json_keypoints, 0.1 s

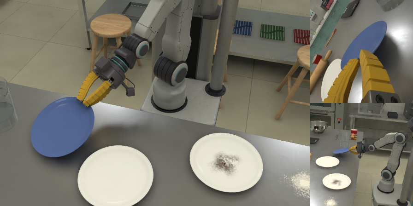R 416 -181 78, 82 -42 -39, -57 -68 -46, 6. Camera 1035 220 755, -69 -20 -69, -28 96 0
{"arm": {"points": [317.5, -131.1, 124.5, 423.4, -172.6, 84.2, 408.8, -190.2, 72.2]}}

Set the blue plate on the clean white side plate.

{"arm": {"points": [316.9, -130.9, 124.1, 421.9, -174.1, 83.8, 410.6, -188.1, 74.3]}}
